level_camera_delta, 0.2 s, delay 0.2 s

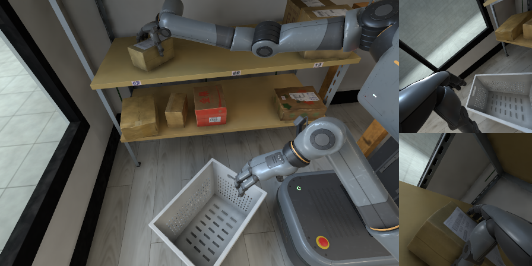R -242 389 896, -20 97 15, -76 -25 60, 96, tips 16 -13 120, 30 116 117, 6 112 122, -19 117 114. L 134 528 296, 0 100 0, 100 0 7, 96, tips 17 13 122, 29 -106 123, 6 -107 125, -18 -107 121. Camera 1176, -5 73 68, 100 7 0

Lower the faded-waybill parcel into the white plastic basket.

R505484489501500501499t501514503i500493504m500493501r500498501 L500500500
